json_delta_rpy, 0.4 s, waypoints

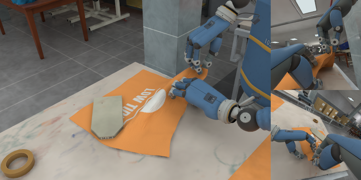R 555 134 155, 0 0 -100, 100 4 0, 0, tips 28 72 196, 37 93 200, 7 88 198, -22 84 193. L 638 181 56, 12 -76 -64, -63 44 -64, 65, tips 26 -29 198, 37 -120 199, 7 -120 199, -22 -121 194. Camera 1019 1027 737, -14 -81 -58, -98 21 -6

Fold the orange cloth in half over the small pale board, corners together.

{"right": {"position": {"x": -0.1, "y": 0.2, "z": 0.1}, "rotation": {"roll": 0.0, "pitch": 0.1, "yaw": -0.1}, "thumb": {"thumb_x": 1.9, "thumb_y": 23.8, "thumb_z": -9.9}, "index": {"index_x": -0.7, "index_y": -17.9, "index_z": -6.2}, "middle": {"middle_x": 0.5, "middle_y": -5.1, "middle_z": -2.5}, "ring": {"ring_x": 0.0, "ring_y": -0.2, "ring_z": 0.0}}, "left": {"position": {"x": 2.6, "y": -5.2, "z": 0.5}, "rotation": {"roll": 0.0, "pitch": -0.2, "yaw": 0.3}, "thumb": {"thumb_x": 0.2, "thumb_y": 0.2, "thumb_z": -0.1}, "index": {"index_x": 0.0, "index_y": -0.1, "index_z": 0.0}, "middle": {"middle_x": 0.0, "middle_y": -0.1, "middle_z": 0.0}, "ring": {"ring_x": 0.0, "ring_y": 0.2, "ring_z": 0.0}}}
